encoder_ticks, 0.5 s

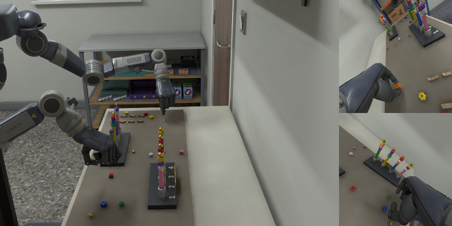R joints -91 -53 99 120 47 -79 19, 423 -317 891, 0 0 -100, 100 1 0, 14, tips 17 26 106, 17 68 108, 7 44 74, -10 40 66, -21 39 59. L joints 33 57 -38 48 68 -91 -79, 589 255 821, 1 0 -100, -23 97 0, 2, tips 15 -35 124, 16 -59 126, 6 -44 67, -9 -40 59, -21 -40 53. Torso joints 529. Base. Camera 631 -1271 1462, -1 92 -39, 100 0 -3
1017,1446,3174,3417,2586,1145,2268,14,17,26,106,17,68,108,7,44,74,-10,40,66,-21,39,59,2421,2698,1615,2597,2822,1017,1148,2,15,-35,124,16,-59,126,6,-44,67,-9,-40,59,-21,-40,53,529,0,0,2048

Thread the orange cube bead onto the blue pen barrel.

1016,1447,3173,3416,2585,1146,2268,14,17,27,106,17,68,108,7,44,73,-10,40,66,-21,39,59,2427,2622,1584,2907,2830,930,1353,0,16,-44,122,17,-51,123,7,-45,64,-10,-42,58,-21,-41,52,529,0,0,2048
